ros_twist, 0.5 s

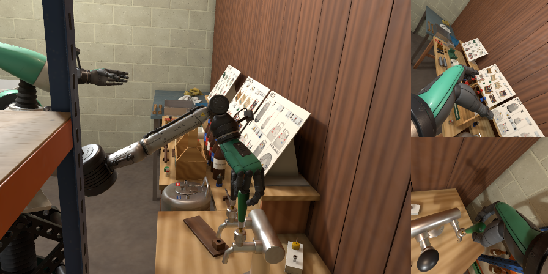R 361 -735 1120, -1 2 -100, 4 -100 -2, 29, tips 15 25 124, 24 68 125, 6 69 125, -10 40 63, -21 39 58. L 474 147 1277, 72 -69 -8, -69 -72 2, 96, tips 15 12 123, 21 -106 124, 4 -106 125, -13 -107 122, -28 -104 102. Base. Camera -179 -1202 1494, 62 72 -31, 77 -64 6

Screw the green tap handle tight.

right_twist: {linear: {x: 0.002, y: 0.002, z: -0.001}, angular: {x: 0.03, y: -0.02, z: 1.88}}
right_gripper: {position: 0.029}
right_thumb: {thumb_x: 0.000, thumb_y: 0.002, thumb_z: 0.000}
right_index: {index_x: 0.000, index_y: 0.000, index_z: 0.000}
right_middle: {middle_x: 0.000, middle_y: 0.000, middle_z: 0.000}
right_ring: {ring_x: 0.000, ring_y: 0.000, ring_z: 0.006}
right_little: {little_x: -0.001, little_y: 0.000, little_z: 0.002}
left_twist: {linear: {x: 0.000, y: 0.000, z: 0.000}, angular: {x: 0.00, y: 0.00, z: 0.00}}
left_gripper: {position: 0.096}
left_thumb: {thumb_x: 0.000, thumb_y: 0.000, thumb_z: 0.000}
left_index: {index_x: 0.000, index_y: 0.000, index_z: 0.000}
left_middle: {middle_x: 0.000, middle_y: 0.000, middle_z: 0.000}
left_ring: {ring_x: 0.000, ring_y: 0.000, ring_z: 0.000}
left_little: {little_x: 0.000, little_y: 0.000, little_z: 0.000}
cmd_vel: {linear: {x: 0.000, y: 0.000}, angular: {z: 0.000}}
